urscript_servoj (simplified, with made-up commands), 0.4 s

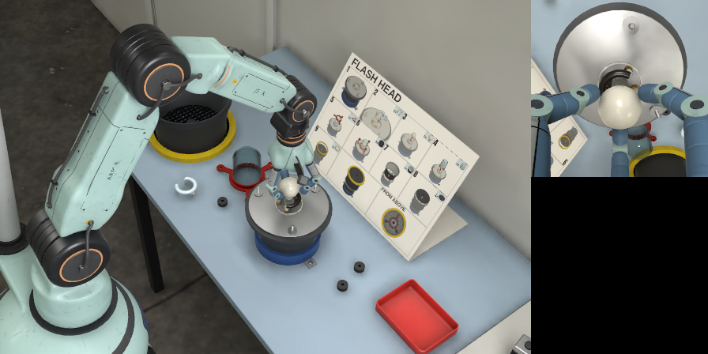R joints 1 19 106 0 46 -132, 454 -13 189, 0 0 -100, -65 76 0, 45, tips 0 -31 146, 26 15 146, -26 16 147. Torso joints 271. Base. Camera -181 -851 1408, 37 55 -75, 83 -56 0
servoj([0.0256, 0.3321, 1.8587, 0.0001, 0.8066, -2.2990])
rq_move(174)
set_thumb([0.000, -0.031, 0.146])
set_index([0.026, 0.015, 0.146])
set_middle([-0.026, 0.016, 0.147])
set_torso([0.271])
set_base([0.000, 0.000, 0.0000])

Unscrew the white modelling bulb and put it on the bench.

servoj([0.0256, 0.3343, 1.8550, -0.0007, 0.8112, -1.4342])
rq_move(167)
set_thumb([0.000, -0.032, 0.146])
set_index([0.028, 0.016, 0.146])
set_middle([-0.028, 0.017, 0.147])
set_base([0.000, 0.000, 0.0003])
